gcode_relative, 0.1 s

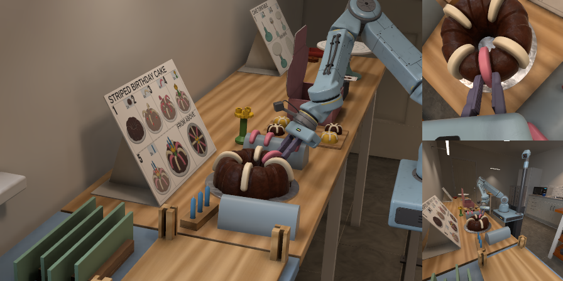R 483 201 79, 46 52 -72, 74 -67 0, 17. Base. Camera 124 1935 753, 29 -89 -35, -95 -32 4

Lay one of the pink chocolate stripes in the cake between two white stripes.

G91 G1 X0.0 Y0.0 Z0.0 A0.0 B0.0 C0.0 S31.8
